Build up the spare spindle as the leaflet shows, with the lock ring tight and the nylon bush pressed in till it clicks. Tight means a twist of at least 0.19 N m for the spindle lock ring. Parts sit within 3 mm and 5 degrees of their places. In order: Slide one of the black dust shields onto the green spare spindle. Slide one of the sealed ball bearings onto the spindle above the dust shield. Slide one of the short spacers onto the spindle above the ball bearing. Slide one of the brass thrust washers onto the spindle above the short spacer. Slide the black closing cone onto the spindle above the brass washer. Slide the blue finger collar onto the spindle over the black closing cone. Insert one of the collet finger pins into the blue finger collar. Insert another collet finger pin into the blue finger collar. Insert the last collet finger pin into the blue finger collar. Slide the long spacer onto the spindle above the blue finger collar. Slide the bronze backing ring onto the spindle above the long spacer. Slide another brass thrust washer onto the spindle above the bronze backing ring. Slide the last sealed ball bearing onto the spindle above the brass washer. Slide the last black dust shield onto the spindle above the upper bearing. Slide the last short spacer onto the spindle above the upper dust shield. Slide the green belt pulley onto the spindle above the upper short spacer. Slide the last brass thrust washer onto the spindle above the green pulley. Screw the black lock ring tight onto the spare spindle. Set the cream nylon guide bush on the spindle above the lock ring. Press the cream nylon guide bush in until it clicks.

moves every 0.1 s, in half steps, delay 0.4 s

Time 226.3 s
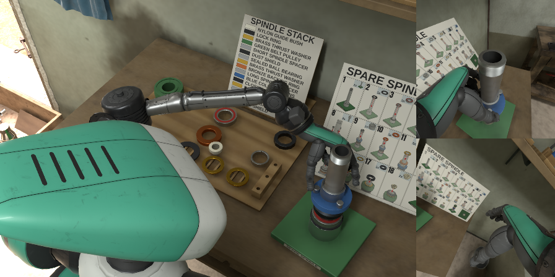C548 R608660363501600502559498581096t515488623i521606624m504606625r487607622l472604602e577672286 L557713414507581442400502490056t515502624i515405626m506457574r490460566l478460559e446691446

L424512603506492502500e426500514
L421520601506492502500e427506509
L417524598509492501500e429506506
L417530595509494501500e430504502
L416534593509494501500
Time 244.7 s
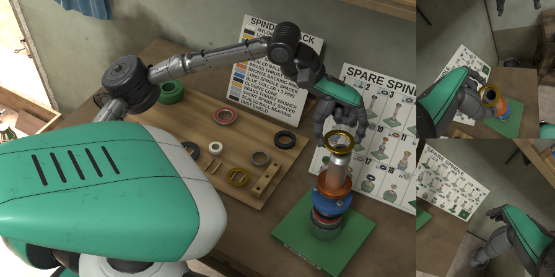C548 R608660363501600501559498581096t515488623i521606624m504606625r487607622l472604602e577673286 L557679410504595469400502494036t515488624i515420625m506455563r490457556l478458550e455667441

hold
L498506499500492500500
L498512499500482500500
L497514500500470500500
L496512499500462500500
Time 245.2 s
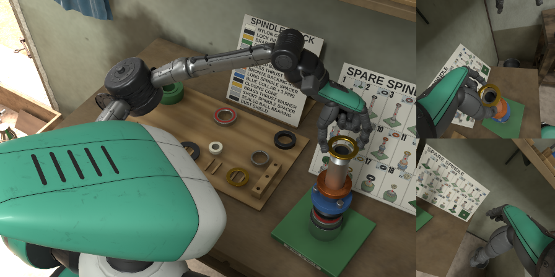C548 R608660363501600501559498581096t515488623i521606624m504606625r487607622l472604602e577672286 L558681410504595469400502494036t516488625i515420625m506455563r490457556l478458550e455668442

L496512499500456500500
L497508498500458500500
L498504499500474500500
Lt500484498
hold
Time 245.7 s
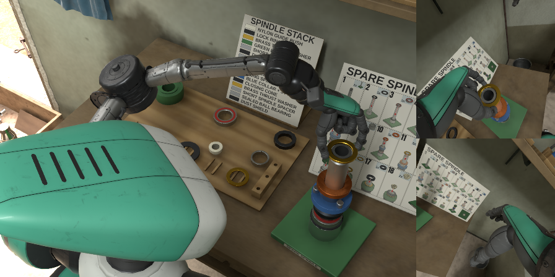C548 R608660363501600501559498581096t515488623i521606624m504606625r487607622l472604602e577672286 L557684411512595471405502468036t516488625i515420625m506455563r490457556l478458550e452666443

hold
L499502502491500496500e488506506
L498504503480500490500
L497506505474500489500
L497510505474500489500
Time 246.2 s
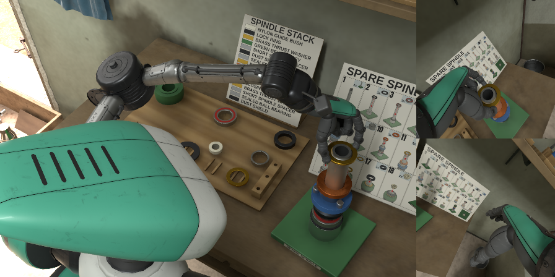C548 R608660363501600501559498581096t515488623i521606624m504606625r487607622l472604602e577672286 L558685410515595472410502457036t516488625i515420625m506455563r490457556l478458550e451665443

L499508504474498489500
L498510503474498489500
L499522502483500493500
L499538502
L500556500498500499500
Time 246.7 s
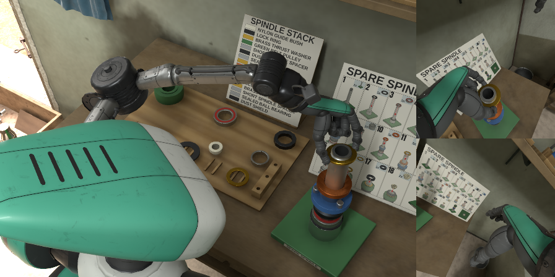C548 R608660363501600501559498581096t515488623i521606624m504606625r487607622l472604602e577672285 L557687411524586454410502456036t516489625i515420625m506455563r490457556l478458550e446672446

L498570499500498500500e487528505
L498570499e490524503
L498558499
L500540500
L500526500500498500500
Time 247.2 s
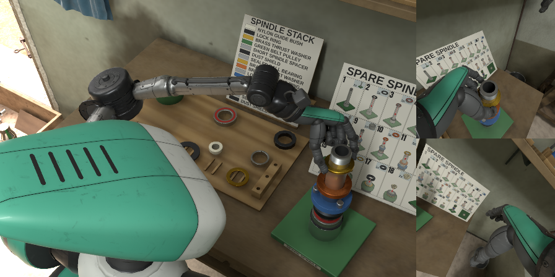C548 R608660363501600501559498581096t515488623i521606624m504606625r487607622l472604602e577672286 L557698411527581448411502455036t516489625i515420625m506455563r490457556l478458550e442681448

hold
hold
hold
Lt500488499i501511499
Lt500496500i500504500
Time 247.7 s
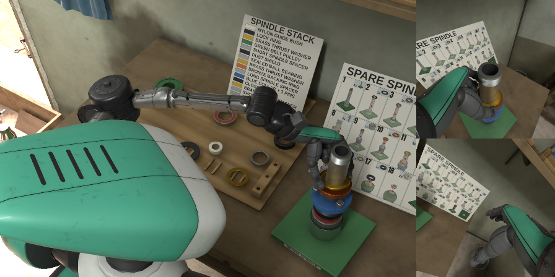C548 R608660363501600501559498581096t515488623i521606624m504606625r487607622l472604602e577672286 L557707411528581449411502454036t516488625i515420625m506455563r490457556l478458550e441684448

Lt500501500i500499500
Lt500501500i500499500
Lt500502500i500498500
Lt500502500i500498500
Lt500506500i500494500m500500502r500501501l500501501
Lt499511500i500490500m500501506r500501502l501503503
Lt499509500m500500506r500502506l500501504
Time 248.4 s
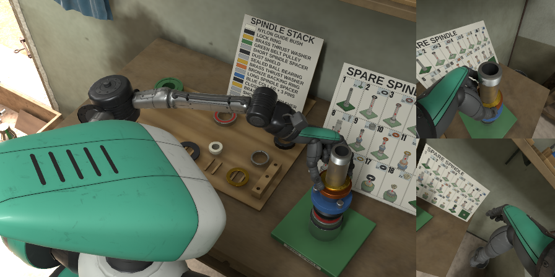C548 R608660363501600501559498581096t515488623i521606624m504606625r487607622l472604602e577672286 L557707411528581449411502454038t516490625i515418626m506455563r490457556l478458550e441684448

Lt499504500m500500506r500501504l501502504
Lm500500505r500501507l501501505
Lm500501504
Lt500499500m500501503l500500504
L500498500r500500502l500500502
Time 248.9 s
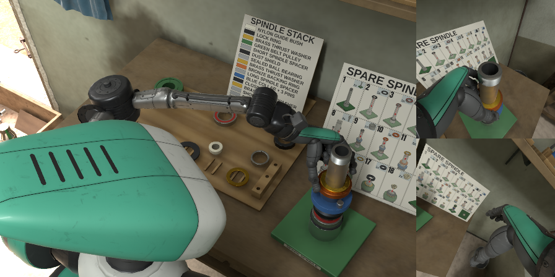C548 R608660363501600501559498581096t515488623i521606624m504606625r487607622l472604602e577672286 L557707411528581449411502454054t515501625i515408626m506456569r490459561l478460554e441684448

L498498503m500500501
L489500522500498500500
L477504545500494500500
L464510570500490500500
L457516587500484500500e437506512
L451524600500480500500e429506510
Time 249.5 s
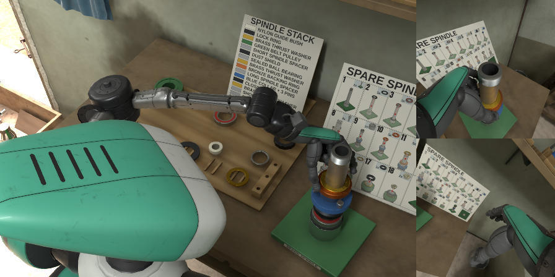C548 R608660363501600501559498581096t515488623i521606624m504606625r487607622l472604602e577672286 L557707412528581449411502454052t515499625i515408626m506457574r490459566l479461559e440685448

L447528605500478500500e427508506
L443532607502478501500e427512502
L441532606502476501500e432508498
L440536605502474501500e436506496
L439536602502474501500e440504494
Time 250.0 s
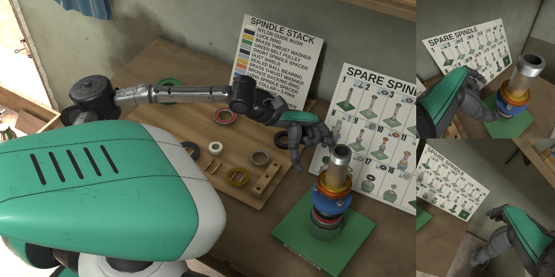C548 R608660363501600501559498581096t515488623i521606624m504606625r487607622l472604602e577672286 L547711432534581453418502443052t515499625i515408626m506457574r490459566l479461559e424687451

L437536602502476501500
L435532601500476500500
L432534599500474500500
L433534597502474501500
L430536595500474503500
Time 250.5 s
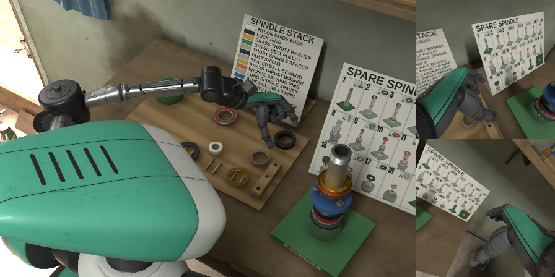C548 R608660363501600501559498581096t515488623i521606624m504606625r487607622l472604602e577672286 L532720459543582462432502427052t515499625i515408626m506457574r490459566l479461559e408688449

L430536595502476501500e464498489
L426540592500476500500e467496488
L428540591500476500500
L433542580500478500500
L439542567502482501500
